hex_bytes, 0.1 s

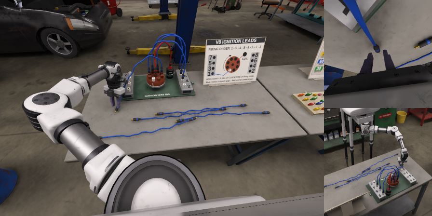R -284 568 467, -12 93 -34, 93 -1 -37, 29. Base. Head -6 52. Camera 613, 0 79 62, 100 0 0

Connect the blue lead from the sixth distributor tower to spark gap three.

8177FE84C800800800BB9800800800800800
